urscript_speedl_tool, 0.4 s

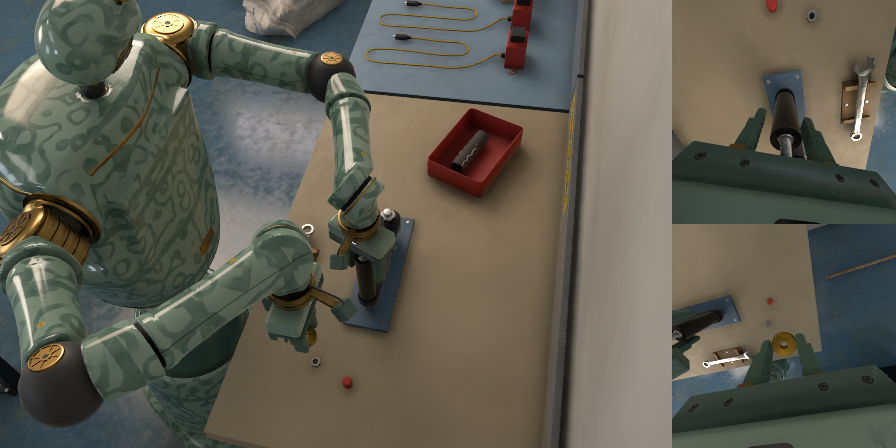R -139 875 479, 1 100 0, -28 0 -96, 33. L -50 982 665, 0 100 1, -79 0 62, 50. Base. Camera 1955, -8 78 61, 99 11 0

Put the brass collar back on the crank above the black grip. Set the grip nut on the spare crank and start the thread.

speedl(in_tool([0.000, 0.000, 0.000, 0.00, 0.00, 0.00]), a=5) # right
rq_move(202) # right
speedl(in_tool([0.000, 0.001, -0.071, 0.00, 0.00, 0.00]), a=5) # left
rq_move(140) # left
set_base([0.000, 0.000, 0.000])
